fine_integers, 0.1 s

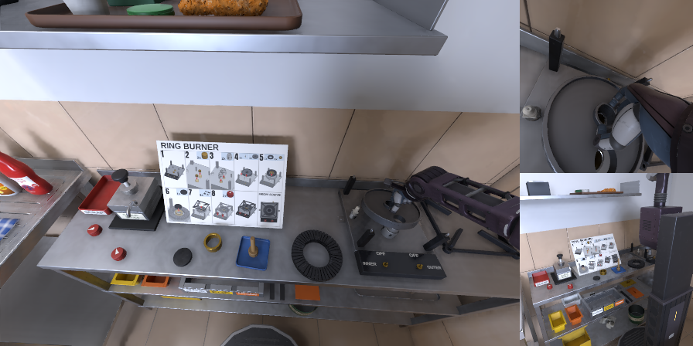R 528 -413 97, -20 10 -97, 86 -45 -23, 21, tips 14 20 91, 13 68 92, 6 38 53, -9 36 47, -18 35 43. Base. Camera 133 -1 675, 67 4 -74, 5 -100 0
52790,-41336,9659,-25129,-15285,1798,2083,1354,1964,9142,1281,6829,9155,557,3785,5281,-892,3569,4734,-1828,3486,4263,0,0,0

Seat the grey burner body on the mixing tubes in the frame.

52462,-41433,9643,-25677,-15459,1371,612,1625,4669,7299,2002,3436,7390,558,3791,5280,-910,3592,4728,-1772,3412,4317,-4,16,0
